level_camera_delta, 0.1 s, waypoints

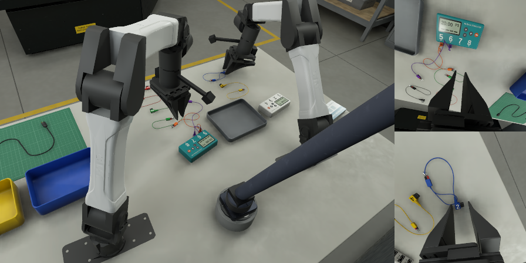R 152 616 917, -17 99 -2, -17 -1 99, 34. L -21 532 553, -3 100 1, -74 -2 -67, 18. Camera 631, 4 73 68, 100 -6 0

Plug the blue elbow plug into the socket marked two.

R500502500499499500475 L500500500500500499500
